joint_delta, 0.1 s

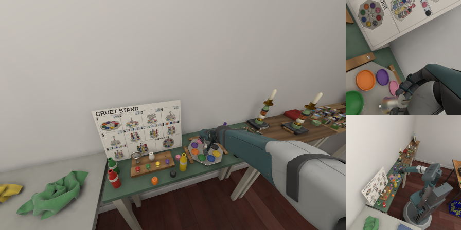R joints -30 4 117 14 -28, 514 255 70, 29 -16 -94, 62 78 6, 22, tips 15 29 124, 24 64 125, 7 66 125. Torso joints 399. Base. Camera 19 214 570, 74 38 -55, 46 -89 0

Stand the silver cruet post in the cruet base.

R501498503494499485t501519494i498492498m500491497 B500500500
